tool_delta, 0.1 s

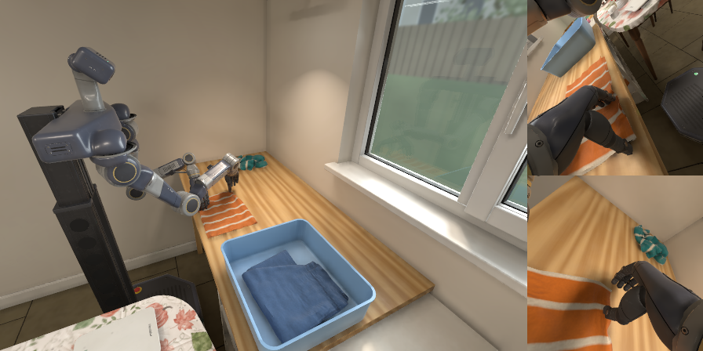R -190 690 1180, 0 100 0, -15 0 99, 46, tips 15 16 124, 21 77 125, 4 77 125, -13 78 122, -28 80 109. L -348 727 1073, 1 100 -1, -48 1 88, 94, tips 15 8 124, 21 -101 126, 4 -101 125, -13 -102 122, -28 -100 105. Base. Camera 1542, 0 46 89, 100 0 0

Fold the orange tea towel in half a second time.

R500500500500500500501t500500500i500500500m500500499l499499500 L500502497498501500478t500489500i500510500m500512499r500511500l500511504
